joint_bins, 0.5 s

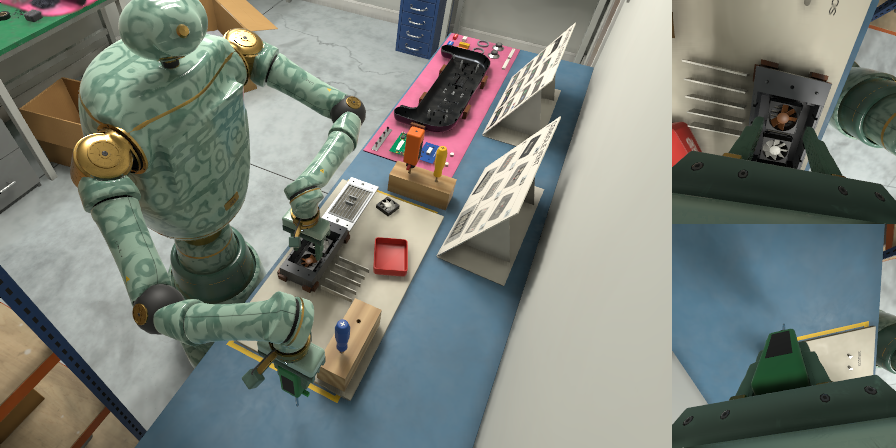R joints 62 32 -25 74 149 165 28, 563 -359 191, -1 0 -100, -100 1 1, 42. L joints 77 12 -93 100 102 -105 32, 387 -8 72, 1 0 -100, -100 1 -1, 56. Torso joints 337. Base. Camera 803 -659 1057, -30 59 -75, 89 46 1

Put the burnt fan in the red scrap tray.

128 128 128 128 128 128 128 73 118 127 126 119 115 135 120 130 128 128 128 128
